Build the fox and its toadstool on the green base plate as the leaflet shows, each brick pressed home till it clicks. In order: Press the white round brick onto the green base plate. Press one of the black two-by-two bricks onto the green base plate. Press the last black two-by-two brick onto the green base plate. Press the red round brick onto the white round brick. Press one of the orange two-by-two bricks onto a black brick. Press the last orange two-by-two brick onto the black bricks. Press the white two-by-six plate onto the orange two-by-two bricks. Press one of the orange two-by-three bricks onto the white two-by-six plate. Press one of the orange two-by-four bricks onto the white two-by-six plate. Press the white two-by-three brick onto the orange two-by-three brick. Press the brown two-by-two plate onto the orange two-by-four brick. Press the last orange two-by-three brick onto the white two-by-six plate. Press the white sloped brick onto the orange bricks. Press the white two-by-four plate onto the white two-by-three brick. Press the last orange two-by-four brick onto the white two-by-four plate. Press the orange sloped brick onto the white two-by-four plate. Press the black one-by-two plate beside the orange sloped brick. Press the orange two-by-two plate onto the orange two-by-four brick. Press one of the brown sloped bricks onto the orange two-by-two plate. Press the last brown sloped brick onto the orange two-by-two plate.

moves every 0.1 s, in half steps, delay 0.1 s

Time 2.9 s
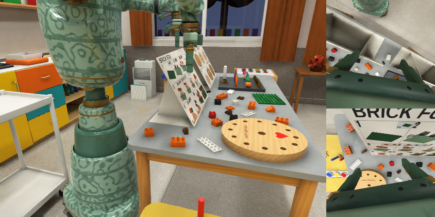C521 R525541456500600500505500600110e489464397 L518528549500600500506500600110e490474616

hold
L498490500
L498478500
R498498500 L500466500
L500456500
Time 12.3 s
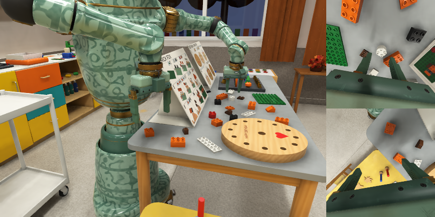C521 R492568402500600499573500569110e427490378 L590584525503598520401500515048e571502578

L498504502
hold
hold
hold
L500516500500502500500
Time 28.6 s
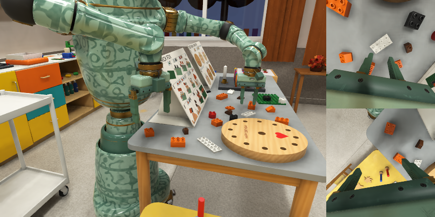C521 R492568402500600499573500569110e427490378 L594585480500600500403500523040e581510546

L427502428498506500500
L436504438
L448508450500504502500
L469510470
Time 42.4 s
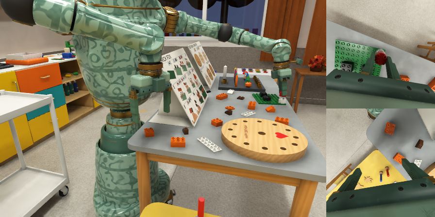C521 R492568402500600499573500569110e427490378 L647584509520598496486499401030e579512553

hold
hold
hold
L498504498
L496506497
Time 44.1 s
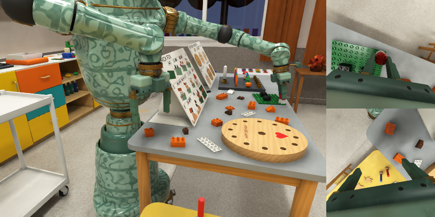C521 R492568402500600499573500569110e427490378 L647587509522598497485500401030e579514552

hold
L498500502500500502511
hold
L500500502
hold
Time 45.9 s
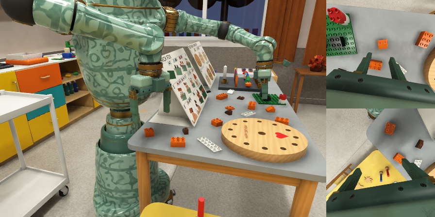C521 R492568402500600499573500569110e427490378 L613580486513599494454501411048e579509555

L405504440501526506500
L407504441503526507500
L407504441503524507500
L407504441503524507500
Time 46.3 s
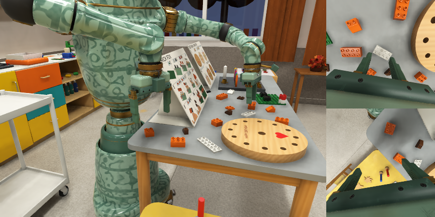C521 R492568402500600499573500569110e427490378 L593581473508600495438501422048e580511548

L407504443503526505500
L409502441503526505500
L407502441505526505500
L407504441505526505500
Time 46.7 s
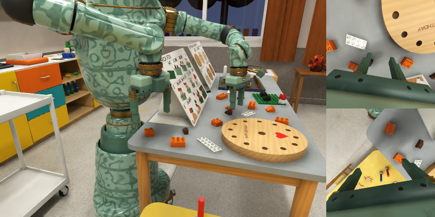C521 R492568402500600499573500569110e427490378 L573582460503600496424500435048e580514535

L410506445503524505500
L427516454504520503500
L445524466504516503500
L469524482502510502500
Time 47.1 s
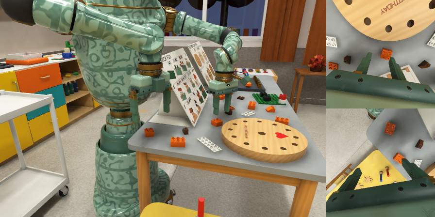C521 R492568402500600499573500569110e427490378 L557584450501600499415500447048e577517519

L489516494
L498508500
hold
hold
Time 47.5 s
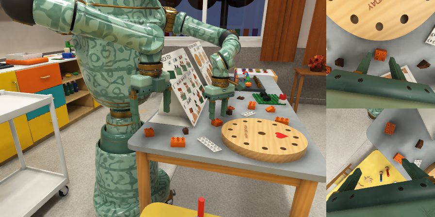C521 R492568402500600499573500569110e427490378 L553588448500600500413500451048e575519515

hold
L500508502
L500518502500502500500
L500524502
L498522502
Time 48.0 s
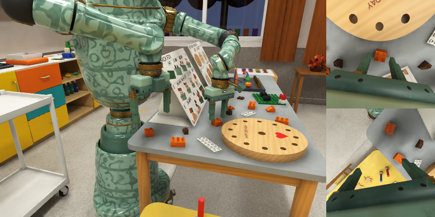C521 R492568402500600499573500569110e427490378 L553590448500600500413500451048e575520515

L498516502
L500508500
L500504500
hold
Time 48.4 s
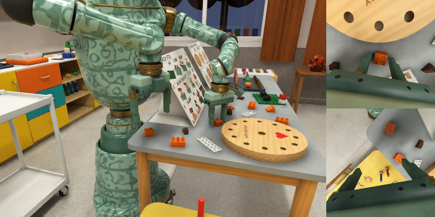C521 R492568402500600499573500569110e427490378 L553594448500600500413500452048e574522515

hold
hold
L500498500498500500460
L500498500498500500460
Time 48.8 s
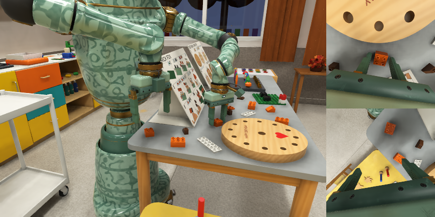C521 R492568402500600499573500569110e427490378 L553594448500600500412500452045e574523515

L500498502500500500469
hold
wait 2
L500482500
L503464505
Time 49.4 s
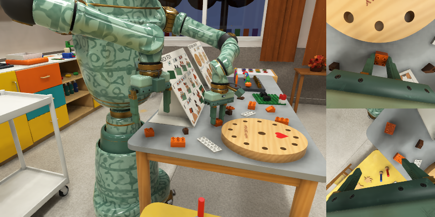C521 R492568402500600499573500569110e427490378 L553594448500600500412500452030e574523515

L524454525500506500500
L551456546500512500500
L566472561500516500500
L573488568502518500500
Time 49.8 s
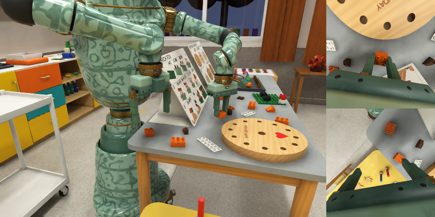C521 R492568402500600500573500569110e427490378 L557587451500600499411500454030e578517521

L577494569502518500500
L577496569500518500500
L577496571500518500500
R500498502 L577496571500518500500
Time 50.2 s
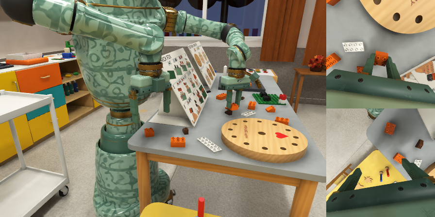C521 R492568402500600500573500569110e427490378 L573584465500600500406500466030e581512538

L575496570502518500500
L575496568500518498500
L577494569500518498500
L579494569500518500500
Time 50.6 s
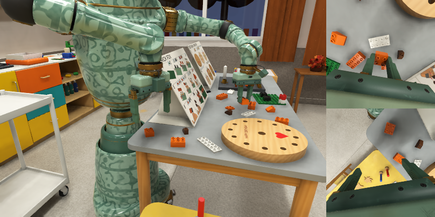C521 R492568402500600499573500569110e427490378 L591583482500600500402500481030e580508551

L577496569500518500500
L575496568500518498500
L575494568500518498500
L577494569500518500500
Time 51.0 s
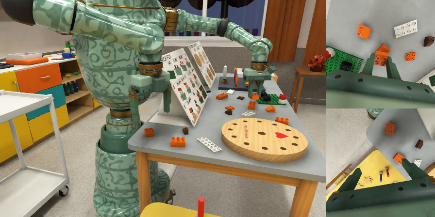C521 R492568402500600499573500569110e427490378 L608582497500600499400500495030e579505560

L577496569500518500500
L574498566500518498500
L565500558500516498500
L552504548502514498500
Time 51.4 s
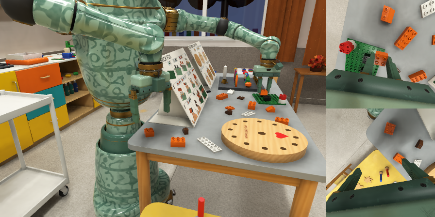C521 R492568402500600499573500569110e427490378 L624582512500600499400500508030e578504563

L532508528
L512510510500504500500
L502506502
hold
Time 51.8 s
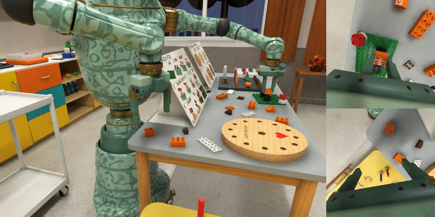C521 R492568402500600499573500569110e427490378 L632583519500600500401500515030e578505561

hold
L500502500
L500508500
L498512500
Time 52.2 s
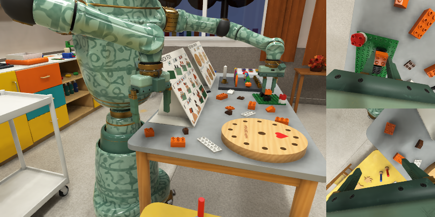C521 R492568402500600499573500569110e427490378 L632584519500600500401500515030e578506561

L498512500
L500510500e503498494
L500510500
L500514500
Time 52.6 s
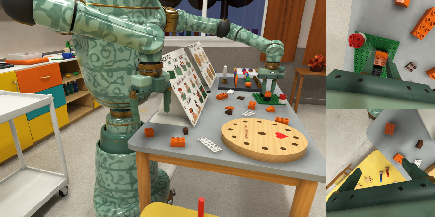C521 R492568402500600499573500569110e427490378 L632586519500600500401500515030e578506560

L498520500
L498518500
L498514500500500500500
L498508500
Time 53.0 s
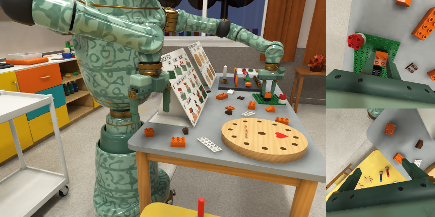C521 R492568403500600499573500569110e427490378 L632588519500600500401500515030e579507559

L498502500
hold
hold
hold
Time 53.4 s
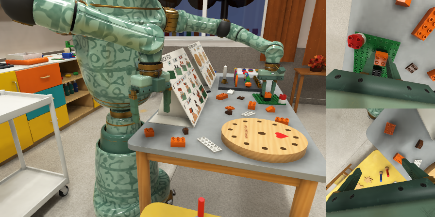C521 R492568402500600499573500569110e427490378 L632588519500600500401500515030e578506560

hold
L500502500500500500510
hold
hold
hold
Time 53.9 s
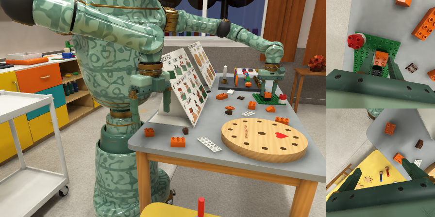C521 R492568402500600499573500569110e427490378 L632588519500600500401500515040e579507559

hold
L498498502
hold
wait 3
Le503484492
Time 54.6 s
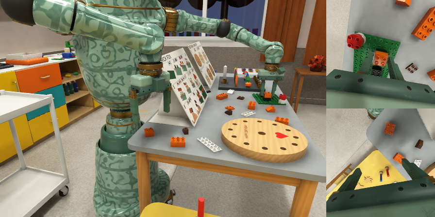C521 R492568402500600499573500569110e427490378 L632588519500600500401500515040e578506560

Le506474489
Le506474489
Le506478489
Le504476489
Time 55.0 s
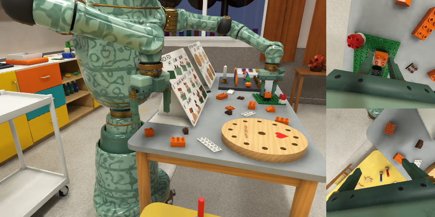C521 R492568402500600499573500569110e428490378 L632588519500600500401500515040e579502558

Le504476487
Le505476485
Le505476481
Le503476482
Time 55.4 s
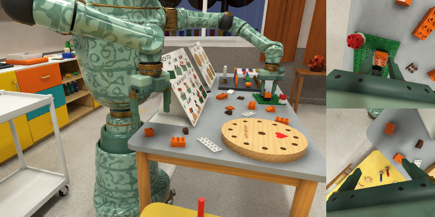C521 R492568402500600499573500569110e427490378 L632588519500600500401500515040e580497555

L500498502
hold
hold
R496500499 L500496500
